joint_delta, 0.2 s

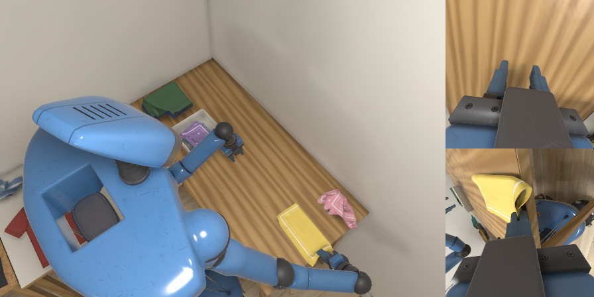R joints 38 32 43 42 -105 -35, 498 -362 824, 5 78 -63, -4 -63 -78, 3. L joints -3 3 114 4 -106 -85, 481 180 913, 20 -7 -98, -98 -1 -20, 40. Torso joints 711. Base. Camera -26 -515 2378, 28 44 -85, 80 -60 -5

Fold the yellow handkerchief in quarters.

R503513470495512486497 B500500500
